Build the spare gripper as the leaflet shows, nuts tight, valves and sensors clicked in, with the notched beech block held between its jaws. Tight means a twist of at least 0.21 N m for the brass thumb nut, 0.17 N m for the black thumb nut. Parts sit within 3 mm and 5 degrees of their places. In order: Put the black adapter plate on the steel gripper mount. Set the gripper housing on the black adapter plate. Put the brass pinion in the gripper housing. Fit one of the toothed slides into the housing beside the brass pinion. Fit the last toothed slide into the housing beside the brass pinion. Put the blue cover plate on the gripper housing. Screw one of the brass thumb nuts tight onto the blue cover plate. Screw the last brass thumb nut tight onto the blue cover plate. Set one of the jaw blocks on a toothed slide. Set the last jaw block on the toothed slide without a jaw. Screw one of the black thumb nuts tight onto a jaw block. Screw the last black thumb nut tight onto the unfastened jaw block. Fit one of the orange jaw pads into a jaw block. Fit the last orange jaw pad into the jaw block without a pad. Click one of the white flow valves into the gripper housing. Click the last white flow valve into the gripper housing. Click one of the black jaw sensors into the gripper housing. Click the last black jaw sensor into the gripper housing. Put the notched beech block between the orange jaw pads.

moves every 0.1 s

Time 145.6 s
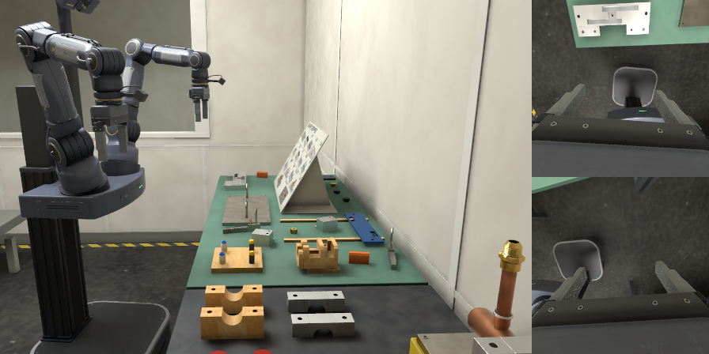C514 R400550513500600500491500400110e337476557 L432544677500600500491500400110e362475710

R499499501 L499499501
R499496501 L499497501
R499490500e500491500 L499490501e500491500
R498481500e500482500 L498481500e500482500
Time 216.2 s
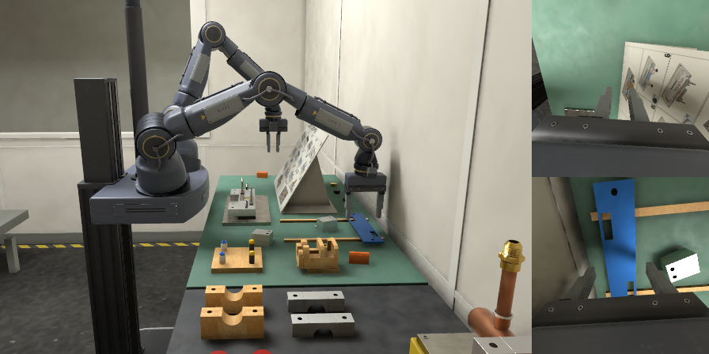C514 R569603542500600500400500496080e499509541 L505575665500600500600500503025e446464656

R499520500
R499514500
R499508500
hold
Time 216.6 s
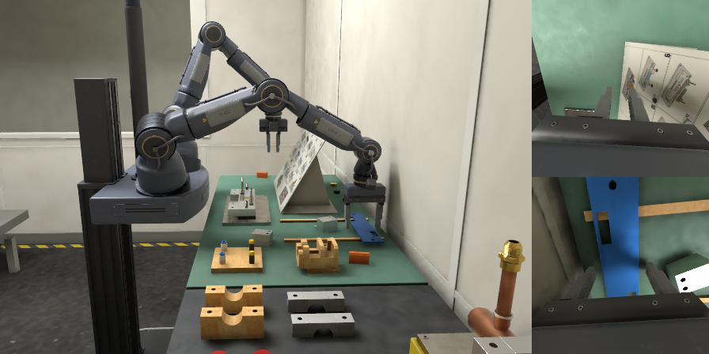C514 R569610542500600500400500496080e500513541 L505575665500600500600500503025e446464656

hold
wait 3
R499498500
hold
R499498500
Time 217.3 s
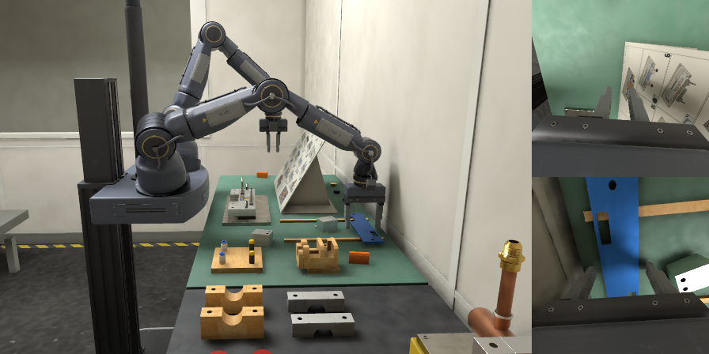C514 R569610542500600500400500496080e500513541 L505575665500600500600500503025e446464656

hold
hold
R499499500500500500460
R499499500500500500460
R499499500500500500460
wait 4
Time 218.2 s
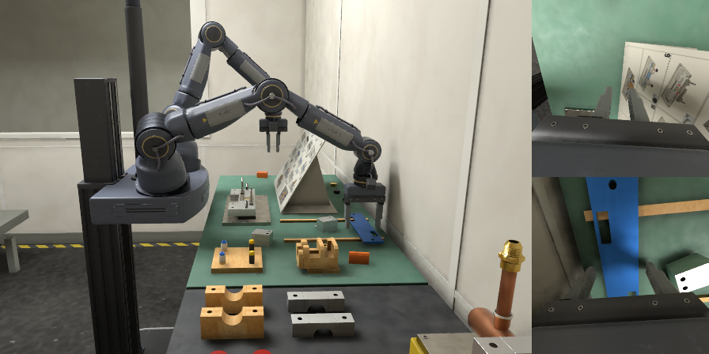C514 R569610542500600500400500496080e500513541 L505575665500600500600500503025e446464656

R499500499500500500460
R499500499500500500460
R499500499500500500490
R499500499500500500490
R499500500500500500490
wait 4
R499487499
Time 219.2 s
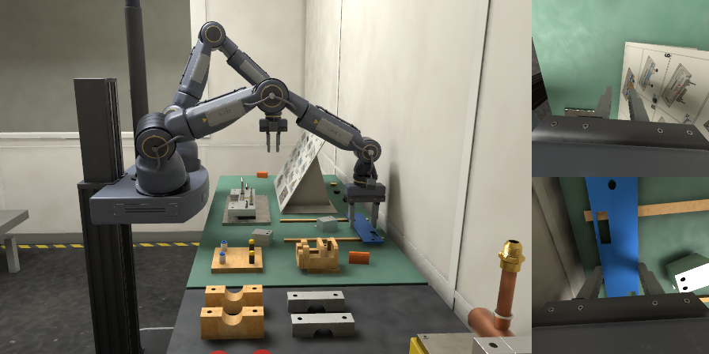C514 R569610542500600500400500496055e500513541 L505575665500600500600500503025e446464656

R499472499
R499453500
R493444500
R478444500
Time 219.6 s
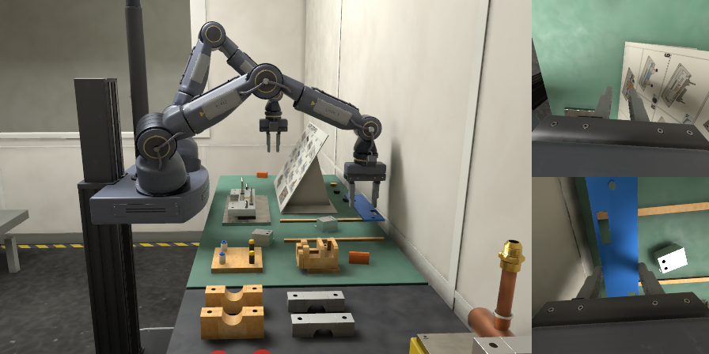C514 R568591542501600500400501496055e496503541 L505575665500600500600500503025e446464656

R460456498
R443472498
R435489497
R430498497
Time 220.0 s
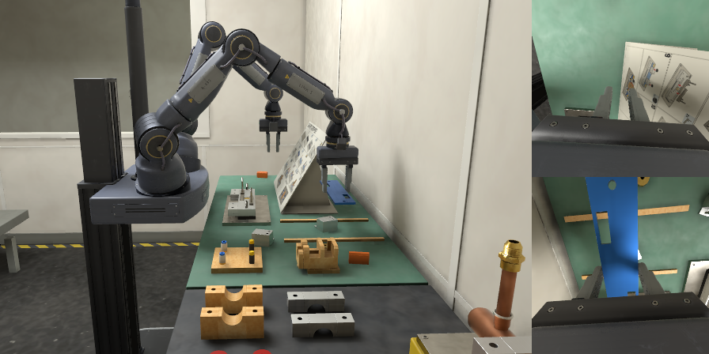C514 R545582541501600500400501496055e481482539 L505575665500600500600500503025e446464656

R431499497
R430499497
R431499498
R432499503
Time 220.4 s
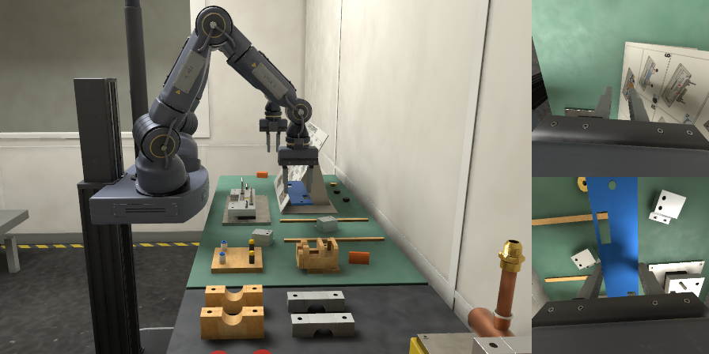C514 R517582540501600500400501496055e464468535 L505575665500600500600500503025e446464656

R436499512
R444499529e470486502
R452499545e477490512
R464499557e486495523
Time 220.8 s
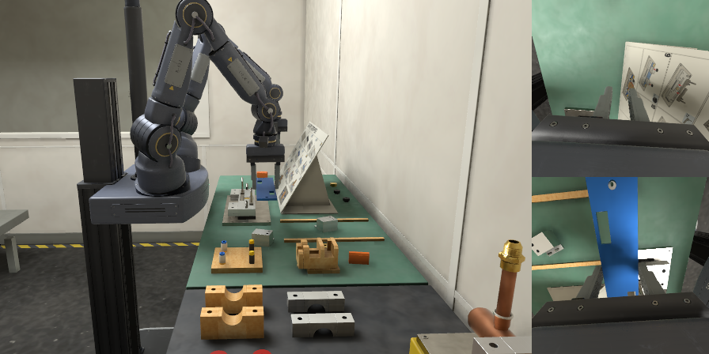C514 R495582554500600500400500496055e450462536 L505575665500600500600500503025e447464656

R472499561
R475499563
R476499561
R479499552
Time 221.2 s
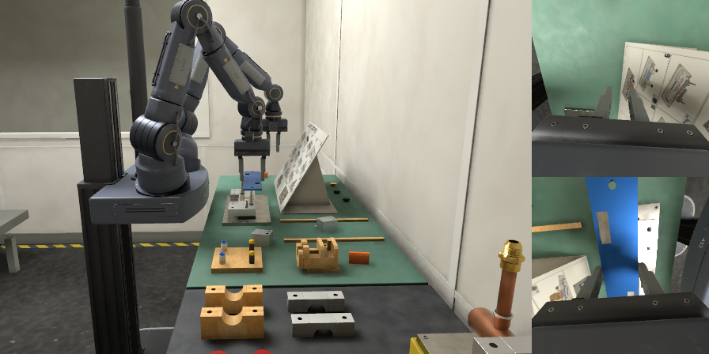C514 R485582578500600500400500496055e446461549 L505575666500600500600500503025e447464656

R483500543
R488505529
R494509515500501500500
R498507506
